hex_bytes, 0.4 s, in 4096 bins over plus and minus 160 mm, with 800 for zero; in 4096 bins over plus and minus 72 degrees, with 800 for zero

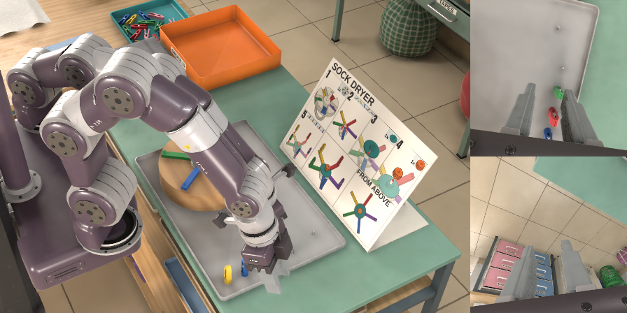R 88 1096 778, 27 96 -9, 38 -2 93, 33. L 101 1275 1056, 26 95 17, 51 1 -86, 34. Base. Camera 2247, 1 71 71, 100 -1 0

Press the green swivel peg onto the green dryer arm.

800800800800800800A6D7AD8D78D67F57F082AA29800800800
